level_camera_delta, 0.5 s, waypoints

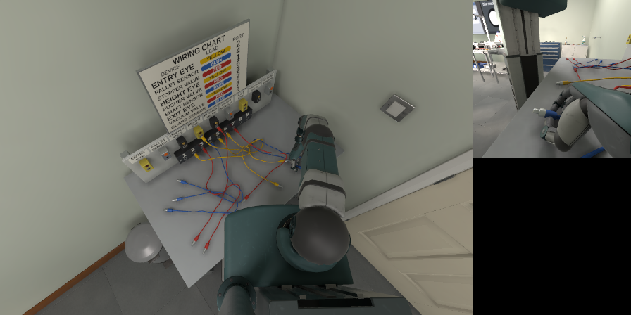R 322 936 433, 33 75 -57, -83 -5 -55, 4, tips 19 33 106, 19 58 109, 6 44 63. Camera 941, 0 88 47, 100 0 0

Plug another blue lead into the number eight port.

R499508499500500500496t500502499i501494498m500501499
